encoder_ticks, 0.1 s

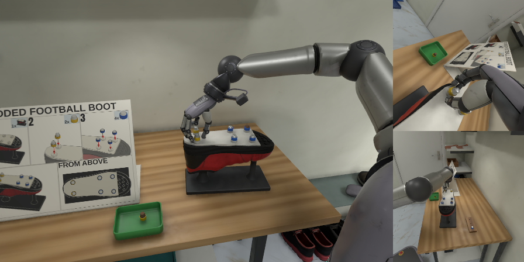R joints 128 48 52 95 -48 -49 -32, 524 -109 184, -1 -2 -100, 49 87 -2, 22, tips 12 22 104, 20 56 105, 6 57 106, -9 34 55. Torso joints 710. Base. Camera 101 304 510, 64 -61 -47, -70 -72 0
3506,2590,2645,3132,1504,1492,1688,22,12,22,104,20,56,105,6,57,106,-9,34,55,710,0,0,2048

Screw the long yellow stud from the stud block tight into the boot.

3361,2526,2780,2928,1639,1229,1249,22,13,22,104,20,56,105,6,57,106,-9,34,55,710,0,0,2048
